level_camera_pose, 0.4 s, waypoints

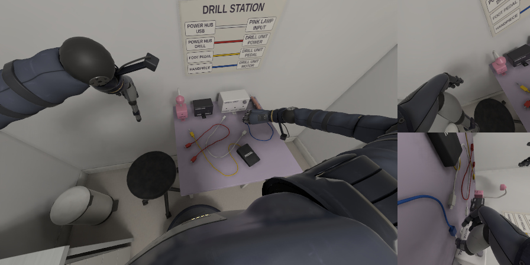R 284 579 506, -12 71 70, -98 0 -18, 17, tips 15 24 124, 15 70 125, 6 44 74, -10 40 66, -21 39 60. L -210 311 332, 0 100 0, 36 0 -93, 96, tips 15 12 123, 21 -106 124, 4 -106 125, -13 -107 122, -28 -104 102. Camera 616, 0 81 58, 100 0 0
R571645376488571570402500482017t500500500i500500500m500500500r500500500l500500500 L447578333500600500536500407096t500500500i500500500m500500500r500500500l500500500

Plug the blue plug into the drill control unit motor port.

R571651377487571570402500482009t500506500i500492500m500500501r499500500l500499500
